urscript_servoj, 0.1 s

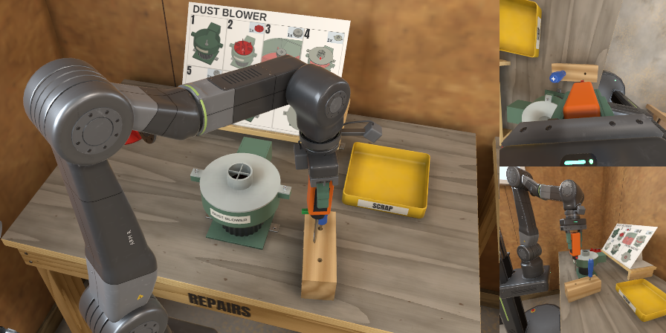R joints 35 11 89 -3 76 38, 341 -289 276, 3 -7 -100, -95 -30 0, 42. Torso joints 437. Base. Camera -324 -365 997, 68 22 -70, 28 -96 -3
servoj([0.6090, 0.1963, 1.5522, -0.0489, 1.3288, 0.6662])
rq_move(158)
set_torso([0.437])
set_base([0.000, 0.000, 0.0000])

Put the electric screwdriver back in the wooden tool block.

servoj([0.6355, 0.2347, 1.5925, -0.0636, 1.2549, 0.7519])
rq_move(182)
set_base([0.000, 0.000, 0.0005])
